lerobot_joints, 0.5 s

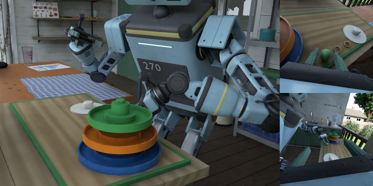R joints 14 43 53 143 -46 71 -54, 293 -266 264, 33 94 -7, 89 -28 37, 110. L joints 65 52 -46 133 -123 55 8, 459 108 47, 43 -66 -61, -84 -55 0, 50. Torso joints 358. Camera 1124 703 381, -75 -61 -27, -64 77 4
{"right_j1.pos": 13.9, "right_j2.pos": 42.7, "right_j3.pos": 53.0, "right_j4.pos": 143.5, "right_j5.pos": -45.5, "right_j6.pos": 70.7, "right_j7.pos": -54.1, "right_grip.pos": 100, "left_j1.pos": 64.8, "left_j2.pos": 52.2, "left_j3.pos": -46.0, "left_j4.pos": 133.0, "left_j5.pos": -123.2, "left_j6.pos": 54.9, "left_j7.pos": 8.4, "left_grip.pos": 46, "t1.pos": 358.2}

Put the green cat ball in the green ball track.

{"right_j1.pos": 13.9, "right_j2.pos": 42.7, "right_j3.pos": 52.9, "right_j4.pos": 143.5, "right_j5.pos": -45.5, "right_j6.pos": 70.7, "right_j7.pos": -54.1, "right_grip.pos": 100, "left_j1.pos": 63.7, "left_j2.pos": 50.8, "left_j3.pos": -47.0, "left_j4.pos": 131.2, "left_j5.pos": -125.3, "left_j6.pos": 53.9, "left_j7.pos": 7.6, "left_grip.pos": 46, "t1.pos": 358.3}
